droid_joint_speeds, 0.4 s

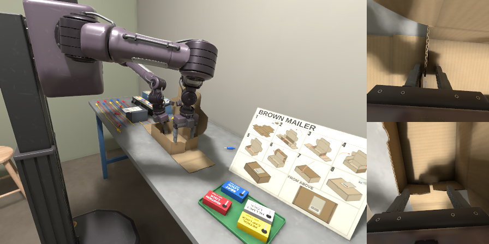R joints 84 33 -106 94 -68 -5 59, 464 -120 882, -1 7 -100, 100 3 0, 84. L joints 72 31 -105 96 -59 -31 151, 470 108 820, 27 1 -96, 2 -100 0, 35. Torso joints 794. Base. Camera 25 -813 1303, 49 79 -38, 86 -50 7

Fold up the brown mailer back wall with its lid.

[0.00, 0.00, 0.00, 0.00, 0.00, 0.00, 0.00, 0.24, -0.01, 0.04, -0.01, 0.02, 0.04, -0.02, -0.04, 1.00, 0.000, 0.000, 0.000, 0.000]
